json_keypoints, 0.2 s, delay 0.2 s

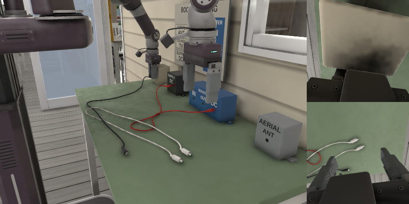R 356 -375 952, 0 0 -100, 0 -100 0, 94. L 527 358 806, -2 0 -100, 0 -100 0, 30. Base. Camera 25 -872 1145, 35 87 -35, 92 -39 -2
{"right": {"points": [356.6, -374.9, 1071.9, 356.3, -317.9, 951.8, 356.3, -431.9, 951.9]}, "left": {"points": [529.0, 358.0, 925.7, 527.3, 333.0, 805.7, 527.1, 383.1, 805.7]}, "base": [0.0, 0.0, 0.000]}

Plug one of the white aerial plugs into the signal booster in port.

{"right": {"points": [351.6, -369.6, 1041.5, 361.9, -329.7, 921.4, 340.1, -409.6, 921.5]}, "left": {"points": [492.6, 358.9, 970.9, 490.8, 334.0, 850.9, 490.6, 384.0, 850.9]}}
